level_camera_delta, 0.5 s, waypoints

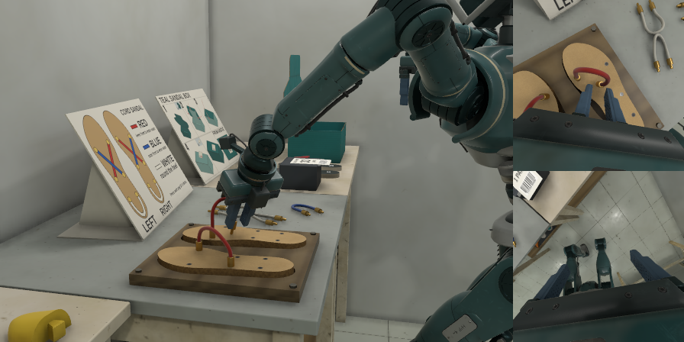R 448 115 1466, 0 100 0, 68 0 74, 110. L -37 309 960, -27 86 44, 86 0 52, 23. Base. Camera 375, 0 21 98, 100 0 0

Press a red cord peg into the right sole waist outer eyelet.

R500500500 L491505515500500500500 B500500500
